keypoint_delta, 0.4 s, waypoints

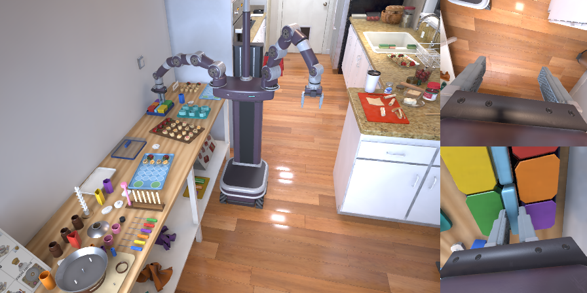R -537 1086 2234, 0 100 1, -96 -1 29, 20. L 517 860 1610, 0 100 0, 97 0 -23, 94. Base. Camera 1154, -3 58 82, 100 5 0

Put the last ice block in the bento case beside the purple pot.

R501499500515500495482500505 L500500499 B500500500
